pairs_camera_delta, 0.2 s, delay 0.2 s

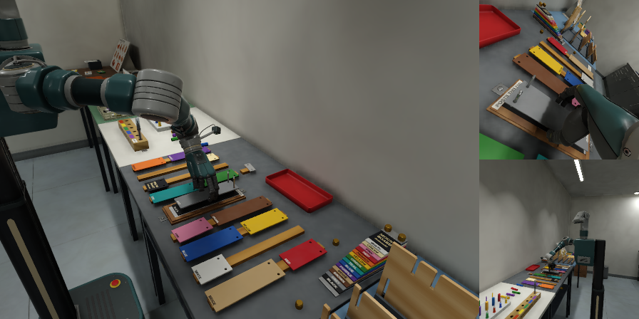R -106 105 965, 0 89 46, 52 40 -75, 56, tips 15 11 125, 24 82 126, 6 82 126, -9 40 63, -22 39 58. Base. Camera 598, 0 -88 -47

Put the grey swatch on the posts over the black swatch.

position x=+0 y=+16 z=+8 rotation rx=+0.1 ry=+0.0 rz=-0.1 grip=-1 middle middle_x=+0 middle_y=+0 middle_z=+0 ring ring_x=+0 ring_y=+0 ring_z=+0 little little_x=+0 little_y=+0 little_z=+0
